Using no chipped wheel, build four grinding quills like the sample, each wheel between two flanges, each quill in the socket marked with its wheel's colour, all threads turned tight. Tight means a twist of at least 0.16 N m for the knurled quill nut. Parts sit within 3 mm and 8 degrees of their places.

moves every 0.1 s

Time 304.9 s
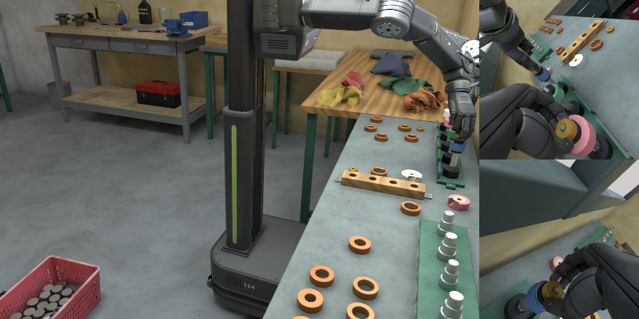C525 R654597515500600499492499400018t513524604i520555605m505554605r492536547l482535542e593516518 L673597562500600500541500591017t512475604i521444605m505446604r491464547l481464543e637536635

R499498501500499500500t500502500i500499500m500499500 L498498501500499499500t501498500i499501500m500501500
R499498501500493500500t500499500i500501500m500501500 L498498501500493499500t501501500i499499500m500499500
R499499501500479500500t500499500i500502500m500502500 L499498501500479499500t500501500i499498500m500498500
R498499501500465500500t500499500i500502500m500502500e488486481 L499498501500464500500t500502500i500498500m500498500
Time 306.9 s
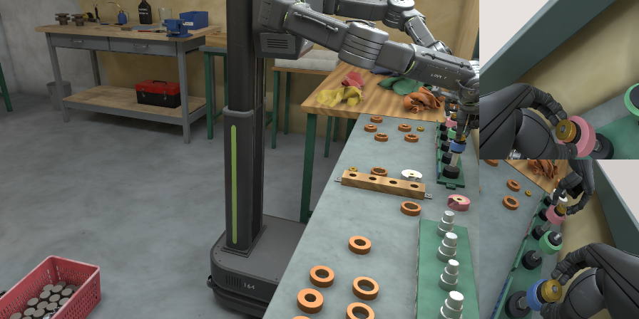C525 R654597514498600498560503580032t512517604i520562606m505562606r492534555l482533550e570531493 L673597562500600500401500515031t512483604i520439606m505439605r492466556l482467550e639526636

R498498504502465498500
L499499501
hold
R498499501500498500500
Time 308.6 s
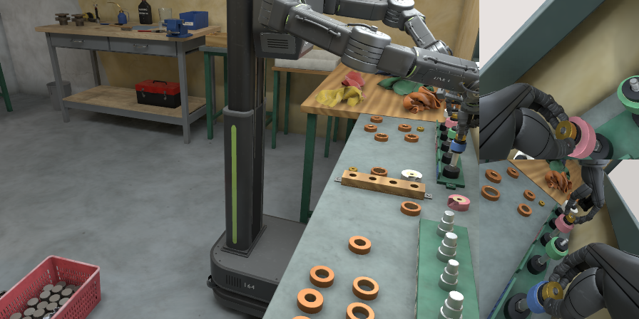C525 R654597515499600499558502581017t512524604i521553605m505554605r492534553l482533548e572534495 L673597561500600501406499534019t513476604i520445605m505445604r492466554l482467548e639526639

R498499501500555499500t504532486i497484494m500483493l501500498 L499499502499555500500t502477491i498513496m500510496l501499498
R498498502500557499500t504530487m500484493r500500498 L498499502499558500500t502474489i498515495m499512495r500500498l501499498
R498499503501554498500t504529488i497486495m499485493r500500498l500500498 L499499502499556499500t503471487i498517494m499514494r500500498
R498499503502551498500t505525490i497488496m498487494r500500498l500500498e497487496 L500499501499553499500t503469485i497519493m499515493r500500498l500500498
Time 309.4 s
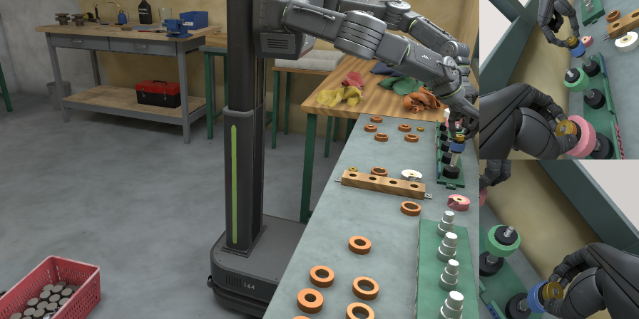C525 R654597515499600500599501483018t511523604i520553605m505555605r492533549l482534544e566525489 L674597562500600501489499599017t518474604i518444605m503447604r492466549l482467544e639529647

Rt504517495l500501499 L497498501498517500500t495475489i499518494m502510496l500499499
Lt493476490
Rt505520494r500501499 L496499501t492477490i498517494m501509496r500499499
Lt491478491i499516494m501508496l500499499
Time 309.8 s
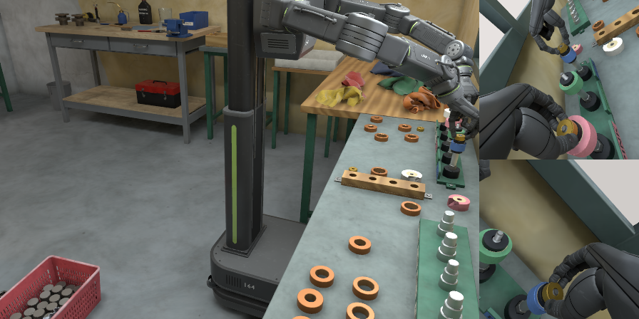C525 R654597515500600500596500474018t510523604i520553605m506555605r492535547l482535543e567526489 L674597562500600499498501600017t519475604i519444606m504447604r492465548l482466543e639532647

Rt507521493m499489496r500501499l500501500 Lt490479492i499516495
Rr500501500 Lt490480492i499515495r499499499
Rt504512497i499495499m499494498 Lt495489496i499508497m500504498
R498498501499499500500t500501500i500499500m500499500r500499500l500499500 L497499501500500500500t501498500i499501500m500501500r500500501l500500501
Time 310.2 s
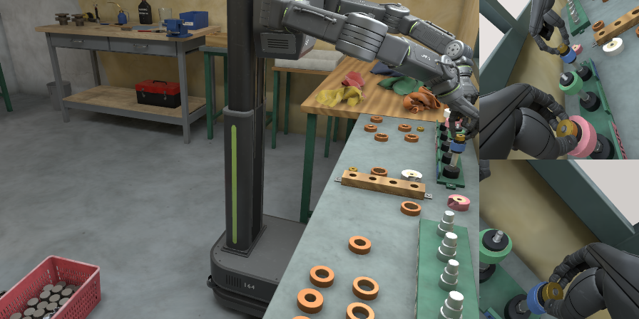C525 R654597515500600500597500474018t511523604i520553605m505555605r492536547l482535543e567526489 L674597562500600499498501600018t517475604i521444605m504446604r491464547l482465542e639532647

R498499501499491500500t500499500i500501500m501501500r500499500 L497499501500495500500t501500500i499499500m500499500r501501501
R498499501500477500500t500498500i500501500m501501500 L498499501501485500500t501501500i499498500m500499500
R498500501500462501500t500498499i500502499m500502499 L498499501501476499500t500501500i500498500m500498500
R498499500500453501500t500498500i500502500m500502500 L498499500501471499500t500502500i500497500m500497500
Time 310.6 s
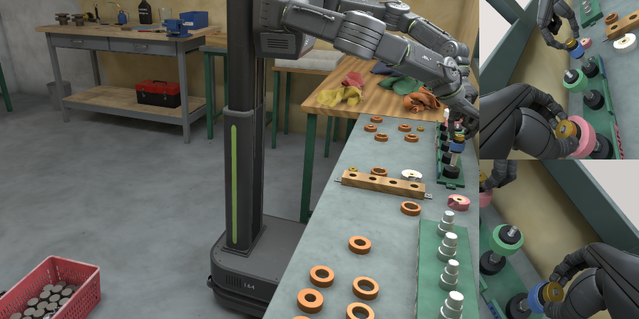C525 R654597515498600499600502499023t510520604i520555605m506557605r492534547l482534543e566525489 L673597562500600500482500598022t518477604i520441605m504444605r492465548l482465543e639530648

R500499499500449500500t501495500i500507500m500505499r500500502l501499502 L498498500500468500500t499506500i500496500m501494500r500500502l501501502
R501497499501459498500t502497500i499507500m500504500r500499503l501499504 L498499500499465500500t497505500i500498500m501494500r499500503l500501502
R502497500501474497500t502498500r500501505 L498499500499461500500t496504500m501496500r499501503l501503503
R500498501i500501500r500500505 L498499500499466500500m501499501l500502503
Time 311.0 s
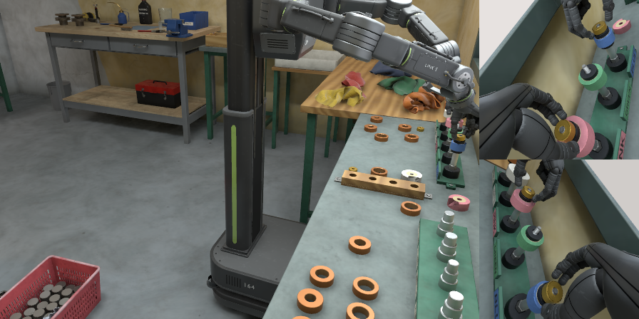C525 R654597515499600500592501540032t512517604i520562605m506561605r492534551l482533546e566526488 L673597562500600501446499584032t515482604i520439605m505438605r491466551l482467546e640524648

Re504500502 Lt497501501r500500502
Rr500499503l500500501 Lt498500500r500500502
Rr500500502l500500501 L499498501499496500500t499500500l501500501
Rl500500501 Lr500500502l501500501
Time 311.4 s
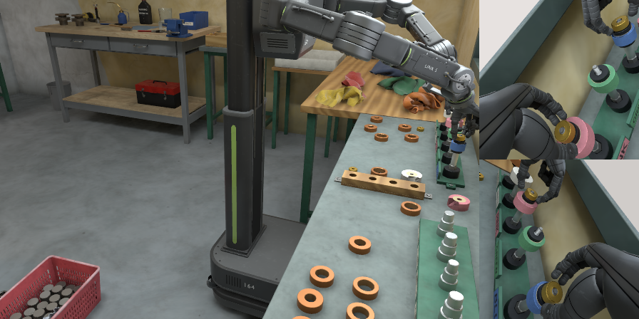C525 R654597515500600500591500542032t512517604i520561605m506562605r492534555l482533548e566526488 L673597562500600500435500576032t513483604i520439605m506438606r492466553l482468548e640523647

Rl500500501 Ll501500501
Rl500500501 Lr500500502l500500501
Ri500499500m500499500l500500502 Lt500499500i500502500m500502500l500499502
Rt500504500i500495500m500495500 Lt500495500i500505500m500506500
Li500505500
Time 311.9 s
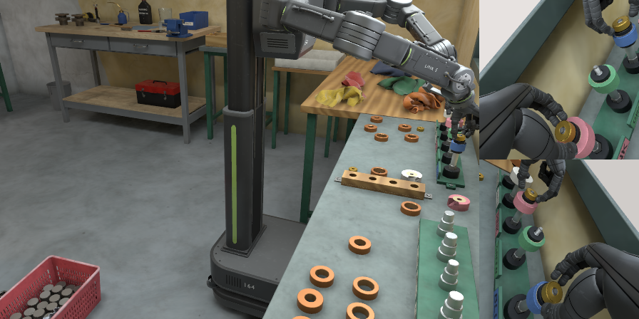C525 R654597515500600500591500542028t512518604i520559605m506559605r492534555l482533550e566525488 L673597562500600500435500576026t513480604i520442605m506442606r492466555l482467550e640523647

Rt500504500i500495500m500495500 Li500506500m500506500
R499499501500501500500t500503500i500495500m500495500 L500500500500501500500t500496500i500505500m500501500
Rt500503500 Lt500499500i500502500m500502499
Rt500501500i500499500m500499500 Lt501485496i499507498m499508497r500500499l500500498
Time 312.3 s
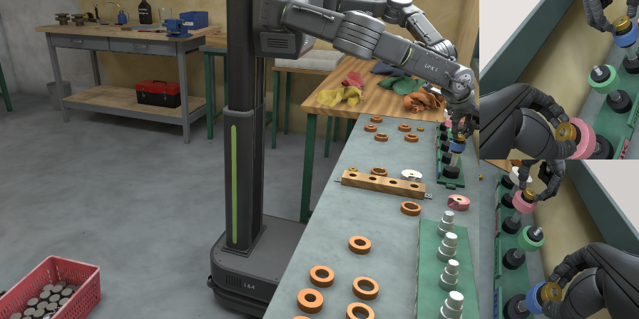C525 R654597515500600500591500541021t512520604i520554605m506555606r492534555l482533550e566525488 L673597561500600500436500576022t513479605i520445606m506444606r492466555l482467550e640523647

R499499501500507500500t502516496i499494498m499493497r500500499l500500499 L499500501500508500500t502475490i498512495m499513494r500500497
R499499501500516500500t503528489i498487495m499487493r500500497l500500498 L499500501500518500500t502476491i498511496m499512495
R499500502500527501500t504534484i497484493m499483491l501500498 L499499502500528500500t502477491i498512496m500513495l501500498
R499499502500536500500t504532485m499484492l501500498 L499499502500536499500t501477491r500500498
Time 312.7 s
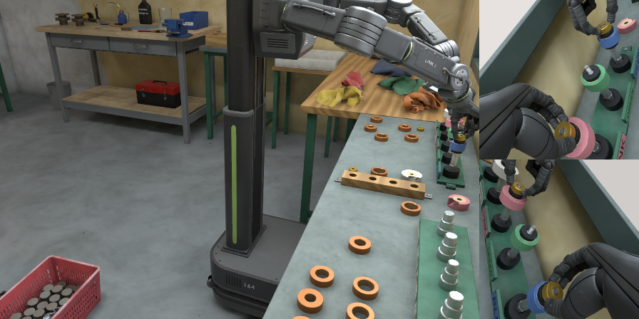C525 R654597515499600500597501524017t510524604i520553605m506555605r492534553l482533548e566523488 L673597561499600501452499587018t515476604i519445605m505445605r492466553l482467548e640523647

R499499502500543500500t505532485i497483493m499482492r500500498l501501498 L500499502500541499500t500475490i499514495m500514494r500500498l501500498
R499499501500547499500t508530486i498484494r500500498 L500499501499545499500t498473489i498516494m499515494r500500498l500500498
R500498500500538498500t510528488i498486495m500482492r500500498l500500498 L499499501499537500500t496472488i498517494r500500498
R500498499499525498500t512525490i497488496m499484494r500500498l500500498 L498499501498525500500t493474489r500500498l500500498
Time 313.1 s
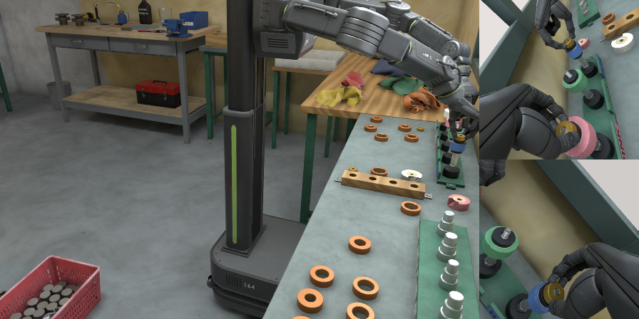C525 R654597515499600500598501480016t506525603i521551604m507556605r492534551l482534546e568523489 L674597561500600501492499600015t522474603i520445605m503448605r492466550l482467546e639530647

Rt513522492i497491497m498486494r500500498 Lt489477491i498516495m501511495r500500498
R499498500t513519494i497492498m498488495r500500498l500500498 Lt487480492i499513496m502510495r500499498l500499498
Rt514516496i498494498m499489496r500501498 Lt485483493i499512496m502509496
Rt514514496i498494498m500490496l500501498 Lt488485494i499511496m502507496
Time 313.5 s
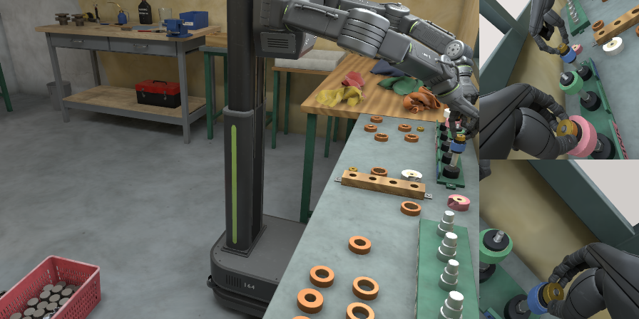C525 R654597515500600499597500474018t507523604i521552605m505556606r492535548l482534544e568524490 L674597562501600499499501600017t516475604i521444606m504447605r492465548l482466544e639532647

Rt511512497i498495498m499492497 Lt495488496i499510497m501506497r500499499
R499499500500500500500t505506499i499498499m500496499l500501500 L496499501501500500500t497494498i499504499m501503499
R498499500500498500500t493500499i500501500m500501500r500499501l500499501 L496499501501498500500t507500500i500500501m499499500r500501500
R498499500500491500500t493499499i501502500l500499501 L496499500501491500500t506501500i500499500m499498500r500501501
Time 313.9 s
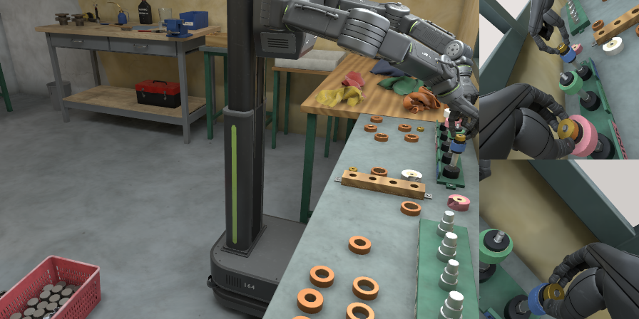C525 R654597515500600499597500475020t510522604i520552605m505557606r492534548l482534544e568524490 L674597562501600500497500600019t514476604i521442606m504447605r492465548l482466544e639532647

R498499500500482500500t495499499i500502500m500502499 L497499500500482500500t505501500i500499500m499497500e503485501
R498500500500471501500t498498500i500503501m500502500 L498499500500471500500t503502500i500498499m500497500
R498500500501462501500t499497500i500504501m500504500e501490499 L498499500500464500500t502503500i500496500m500496501
R499499500501457500500t502495500i500507500m500506500r500500502l501499502 L498499500500459501500t498505500i499495499m501494500r500500503l500500502
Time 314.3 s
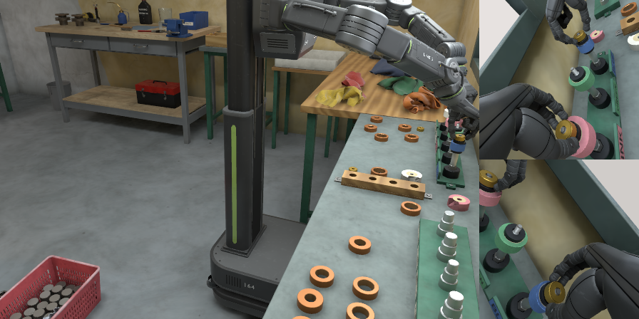C525 R653597515498600499600502506026t507520604i521556606m506560606r492534549l482534544e567522489 L673597562501600501468499595025t517479604i521439606m504443605r492466549l482466544e640525647

R500497499501456499500t504497501m500503500r499501504l501499504 L497499500499456501500t497504500i499498500l500501503
R501497499500466498500r499500504l500499504 L498498500498464500500t496503501
R501497500500479498500t503500501m500499500 L499498500498477500500m501499500r500500502l500501504
Rr500500502 Lm501499500
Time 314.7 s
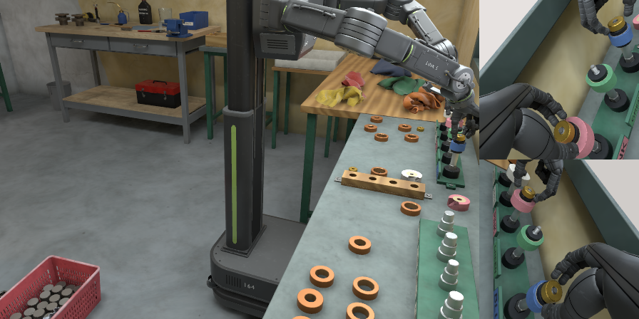C525 R654597515500600499592501540032t511517605i520561605m506562606r491534553l482533548e567524489 L673597561500600500437500577032t514483605i520438606m505439605r492466552l482467548e640519645

R499499502r500500502l500500501 Lt499500500r500500502l501500503
Rt501500500l501500501 L499499501500498500500
R499500502500499500500r500500502l501500501 L499499501r500500502
R499499501l501500501
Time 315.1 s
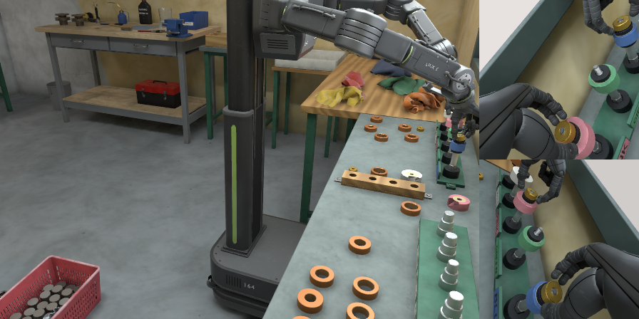C525 R654597515500600499591500542032t512517605i520561605m506562606r491534555l482533549e566524489 L673597561500600500435500576032t513483605i520438606m505438605r492466554l483467550e640519645

R499499501l500500501
Lr500500501
Rt500502500m500498500 Lt500498500i500502500
Rt500506500i499496501m500494500 Lt500494500i500506500m500504501
R499499501500501500500 L499499501500501500500
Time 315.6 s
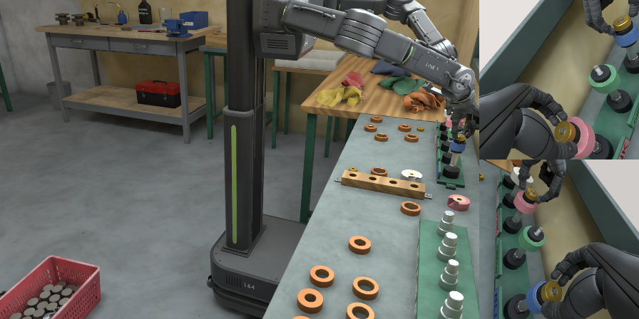C525 R654597515500600500591500542026t512520605i520559606m505559606r492534556l482533550e566524489 L673597561500600500435500576027t513480605i520442606m505440606r492466555l483467550e640519645

Rt500505500i500496500m500494500 Lt500494500i500506500m500505500
Rt500501500i500496500m500497500 Lt500495500i500505500m500506500
R499499501500501500500t501512496i499494498m500494497r500500499l500500499 L499499501500501499500t500491497i499505498m500505498
Rt503526490i498488496m499488494r500500497l501500498 Lt501480493i499510497m500509496r500500498l500500498
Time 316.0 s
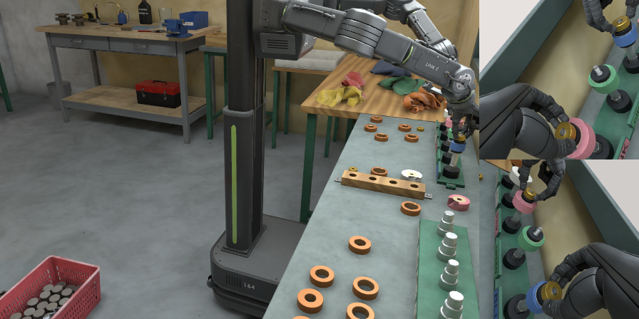C525 R654597515500600500591500541020t512522604i520555605m506555605r492534555l482533550e566524489 L673597561500600500436500576020t513477605i520445605m505444606r492466555l483467550e640519645

R499499501500507500500t504535484i498484494m499484492 L498500501500508500500t502473489i498513495m499512494
R499499502500516500500i498483494l501501498 L498500501500518500500t502475490r500500498
R498499502500527500500t503529488i498485495m499485494r500500498l501500498 L499499502500528500500t503474489i498514495m499513494r500500498l500500498
R498499502500536500500t502523491i499489496m499488495r500500498 L499499502500535500500t502474488r500500498
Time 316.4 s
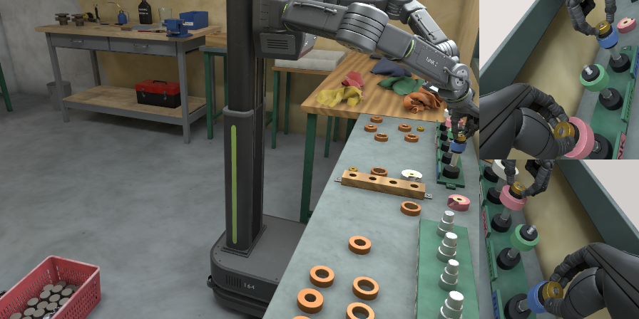C525 R654597515499600500597501524018t511524604i519554605m505555605r492534552l483533547e567521489 L673597562500600501452499587017t515474604i520446605m504444605r492466552l482467547e640519645

R499499502500542500500t503522492i499490497r500500498l500500498 L501499501499541500500t502473488i498514495m500514494r499500498l501500498
R500499501500546499500t505520493i499491497m500490496r500500498l500500498 L500499501499545500500t500474489r499500498l501499498
R501498501500538498500t507521492m500488495r500500498e508503506 L499498501498538500500t497475489m501512495r500500498
R500498500499525498500t509522492i498491497r500500498l500501498 L498498501498525500500t493476490m501510496r500500498l500500498
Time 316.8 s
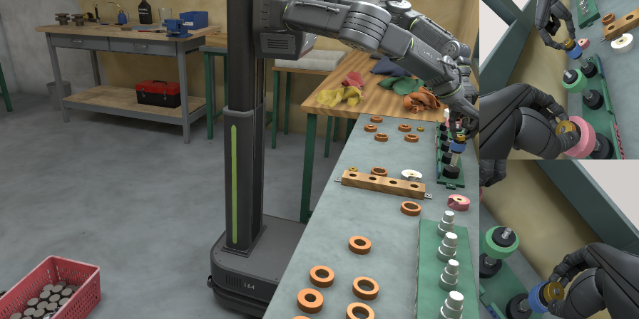C525 R654597515499600500598501480017t506525603i521552604m505556605r492534550l482533545e569521490 L674597562500600501492499600015t522473603i520445605m503446604r492466550l483466545e640528646

Rt511523491i498491497m500486494r500501498 Lt490479491i498514495m502509496r500499498l500500498
Lt488480491m502508496r500499498
Rt513523492r500501498l500501499 Lt487481492i498513496m502508497
Rt514522492i497492498m499487495 Lt488480492m501507497r500499499l500499499
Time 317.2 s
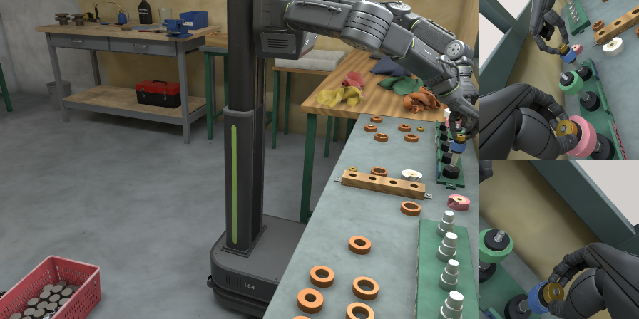C525 R654597515500600499597500474017t506525603i521552604m506556605r492535548l482534543e569521490 L674597562500600500498500600017t517475604i520444605m504446605r492465548l482466543e639530646

Rt513520493i498493498m499488495 Lt495482493i498512496
Rt506509498i499497499m499495498 Lt496491498i499506499m500503499
Rt499500500i500500499m501500500r500500501l500499501 Lt501500500i501500500m501500500r500501500l500501501
Rt499499500i500501500m500501500 Lt501501500i500499500m500499500
Rt500499500i500502500m500502500 Lt501501500i500499500m500498500
R498492500t501499500i500502500m500502500 L498493501t500502500i500498500m500498500
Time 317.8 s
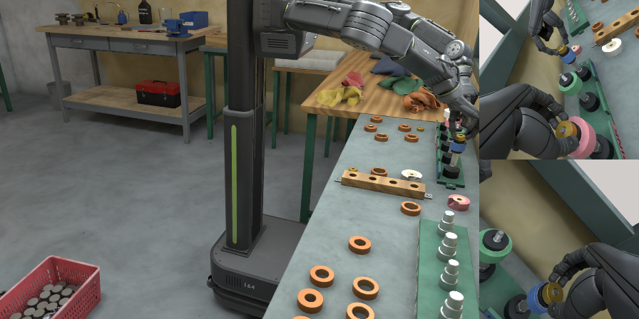C525 R654597515500600499597500474021t505522604i521554605m506558605r492535548l482534544e569521491 L673597561500600500499500600022t518477604i520442606m504444605r492465548l482466544e639530646

R498484501t501497500i500504500m500504500 L498484502t500503500i500496500m500496500
R489480503500496500500t503491500i500510500m500508500r500500502l500500502 L499480506500495499500t498509500i500492500m501491500r500500502l501500503
R477481505500491500500t505492501i499509501m499506500r500500503l500500503 L499482511500488500500t496508500i500494500m501492500r500499504
R462488507500484500500t505494501r500499503 L499488516500482500500t496506500m501495500r500500504l500500502e503474517
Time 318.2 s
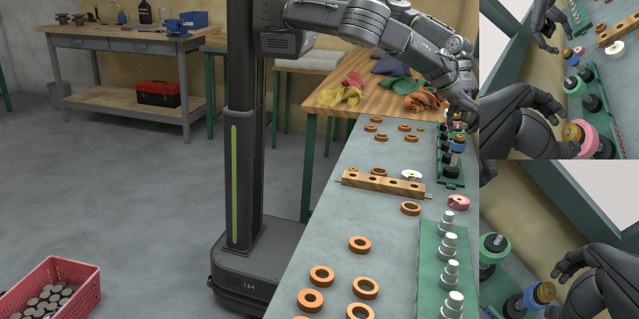C525 R652592515500600499597500477035t508516604i521563605m506564605r492535550l482534545e567518488 L673592563500600500494500600035t516484604i521436606m505436605r492465550l482467546e640527649

R450496509500479500500r500500502l501498503 L498492519500477500500t497503500l500500501e502470518
R442505510501476500500t502499500r500500502l501499503 L497494521500475500500t498501500r500500502l500500501
R438513511501474501500r500500502 L497495522500474500500
R436520511501474501500t501500500 L497496522500474501500r500500502l500500501
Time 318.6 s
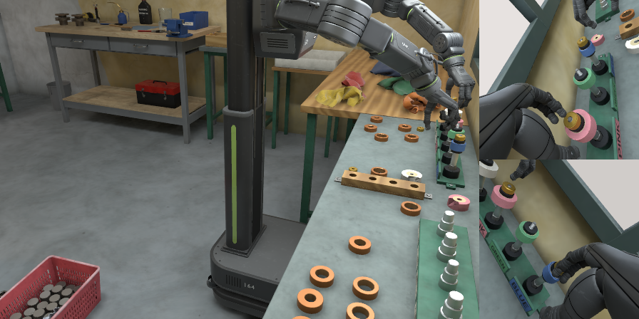C525 R635592518500600499600500500039t512513605i520565606m505565605r492535553l482532549e553517481 L673590569501600500469500595039t513486604i521435606m505435605r492465553l482467547e640517655

R436524512500473501500r500500502l500500501e459504487 L497497523500473501500l500500501
R436527512500473501500e458509490 L498497523500473501500l500500501
R436529512501473501500e458513492 L498498523500473500500r500500501l500500501
R436532512501473501500r500499501e457518494 L499498523499473500500l500500501
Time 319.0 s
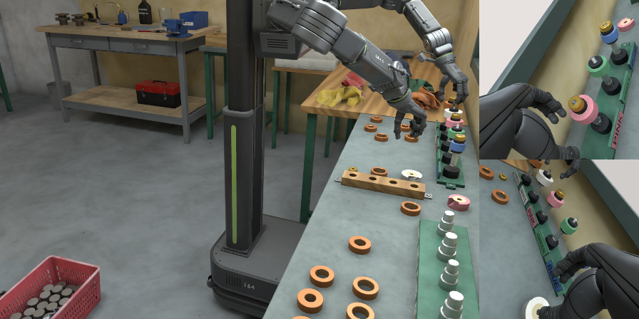C525 R616600521500600499596500529039t512513605i520565606m505565605r492534555l482532550e539519477 L672589576500600501443499582039t513486604i521435606m505435605r492465554l482467548e640511659

R436534512501474500500e457519496 L499498522499473500500l500500501
R437535511500474500500e461519499 L499498522499473500500r500501501
R439536511500475500500e466518501 L499499522500473500500l501501501
R448532509500478500500e474512501 L499501523500473500500
